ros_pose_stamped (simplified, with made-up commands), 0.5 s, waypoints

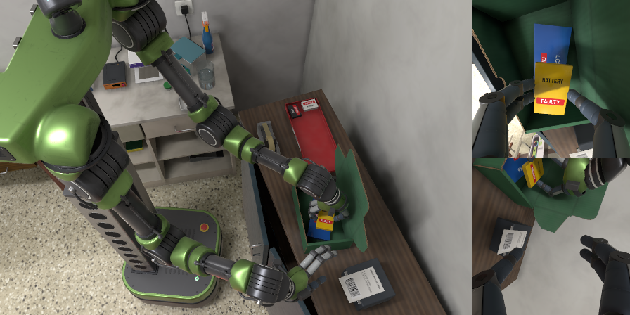R 632 -295 1207, 75 56 -35, 6 47 88, 89, tips 0 -54 146, 12 53 146, -12 53 146. L 660 -91 1069, -1 1 -100, 99 -13 -1, 47, tips 0 33 145, 12 -32 147, -12 -32 146. Base. Camera 452 -615 2307, -7 50 -86, 100 9 -3
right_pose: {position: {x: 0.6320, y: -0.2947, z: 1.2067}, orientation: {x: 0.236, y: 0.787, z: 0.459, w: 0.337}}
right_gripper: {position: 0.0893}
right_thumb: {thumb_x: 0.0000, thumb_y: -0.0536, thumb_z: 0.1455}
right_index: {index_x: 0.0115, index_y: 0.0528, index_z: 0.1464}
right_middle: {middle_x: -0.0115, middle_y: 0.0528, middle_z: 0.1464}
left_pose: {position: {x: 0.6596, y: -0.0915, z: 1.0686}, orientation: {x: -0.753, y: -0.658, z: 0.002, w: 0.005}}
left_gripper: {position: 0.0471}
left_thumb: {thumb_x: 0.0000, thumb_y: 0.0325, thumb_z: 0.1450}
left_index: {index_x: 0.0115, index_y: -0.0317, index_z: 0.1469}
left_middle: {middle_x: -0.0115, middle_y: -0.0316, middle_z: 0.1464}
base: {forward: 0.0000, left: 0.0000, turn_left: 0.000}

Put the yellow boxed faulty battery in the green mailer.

right_pose: {position: {x: 0.6317, y: -0.2934, z: 1.2073}, orientation: {x: 0.235, y: 0.788, z: 0.459, w: 0.337}}
right_gripper: {position: 0.0897}
right_thumb: {thumb_x: 0.0000, thumb_y: -0.0538, thumb_z: 0.1455}
right_index: {index_x: 0.0115, index_y: 0.0532, index_z: 0.1464}
right_middle: {middle_x: -0.0115, middle_y: 0.0532, middle_z: 0.1464}
left_pose: {position: {x: 0.6618, y: -0.0933, z: 1.0086}, orientation: {x: -0.759, y: -0.651, z: 0.004, w: 0.001}}
left_gripper: {position: 0.0325}
left_thumb: {thumb_x: 0.0000, thumb_y: 0.0217, thumb_z: 0.1422}
left_index: {index_x: 0.0115, index_y: -0.0228, index_z: 0.1455}
left_middle: {middle_x: -0.0115, middle_y: -0.0229, middle_z: 0.1445}
base: {forward: 0.0006, left: -0.0003, turn_left: -0.001}
